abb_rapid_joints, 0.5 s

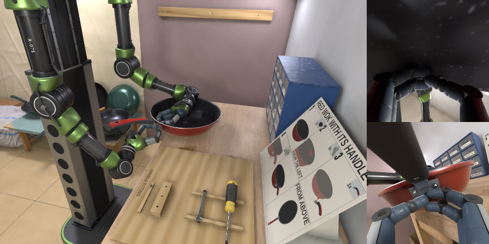R joints -17 -9 50 115 -101 -52, 316 33 929, 57 74 34, 82 -52 -24, 0, tips 0 -8 130, 12 8 131, -12 1 128. L joints 6 -8 84 -98 90 -33, 316 37 942, -56 -77 -31, 77 -62 15, 0, tips 0 3 126, 12 -7 131, -12 -4 129. Torso joints 753. Base. Camera 699 -742 1439, -29 82 -49, 94 34 2
T_ROB_R: MoveAbsJ [-17.1,-9.1,49.7,114.8,-101.5,-51.6], vmax, fine, tool0;
T_ROB_R: g_MoveTo 0.0;
T_ROB_R: Set_thumb [0.0,-7.5,130.1];
T_ROB_R: Set_index [11.5,8.2,131.1];
T_ROB_R: Set_middle [-11.5,1.0,128.3];
T_ROB_L: MoveAbsJ [5.8,-8.0,84.0,-98.2,90.3,-32.6], vmax, fine, tool0;
T_ROB_L: g_MoveTo 0.0;
T_ROB_L: Set_thumb [0.0,3.2,126.2];
T_ROB_L: Set_index [11.5,-7.0,130.6];
T_ROB_L: Set_middle [-11.5,-3.7,128.5];
Set_torso [753.3];
Set_base [0.0,0.0,0.0];

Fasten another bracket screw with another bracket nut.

T_ROB_R: MoveAbsJ [-17.3,-9.2,49.8,114.9,-101.3,-51.6], vmax, fine, tool0;
T_ROB_R: Set_thumb [0.0,-1.1,125.8];
T_ROB_R: Set_index [11.5,-2.8,124.1];
T_ROB_R: Set_middle [-11.5,-0.4,127.4];
T_ROB_L: MoveAbsJ [3.5,-0.3,70.6,-86.0,109.8,-67.3], vmax, fine, tool0;
T_ROB_L: Set_thumb [0.0,-0.3,124.6];
T_ROB_L: Set_index [11.5,-0.9,127.4];
T_ROB_L: Set_middle [-11.5,0.3,127.6];
